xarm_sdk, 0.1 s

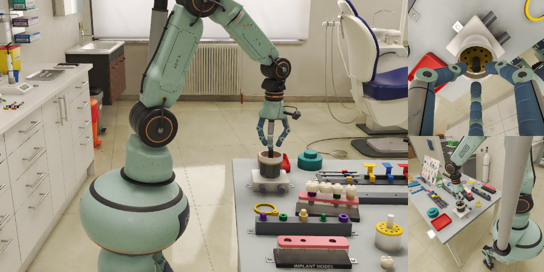R 330 191 1014, 0 0 -100, -93 -37 1, 31, tips 0 -23 146, 20 12 146, -20 12 146. Base. Camera 271 -1322 1540, -10 94 -32, 99 11 0
arm.set_servo_cartesian([330.4, 190.8, 1013.8, 179.7, -0.1, -68.5])
arm.set_gripper_position(184)
arm.move_thumb(0.0, -23.4, 146.4)
arm.move_index(20.3, 11.6, 146.5)
arm.move_middle(-20.3, 11.7, 146.5)
base.move(0.0, 0.0, 0.0)

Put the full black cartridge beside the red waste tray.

arm.set_servo_cartesian([330.4, 190.8, 994.8, 179.7, -0.1, -68.5])
arm.set_gripper_position(156)
arm.move_thumb(0.0, -18.4, 146.4)
arm.move_index(16.3, 9.7, 146.5)
arm.move_middle(-16.3, 9.7, 146.5)
base.move(-0.1, 0.1, 0.0)
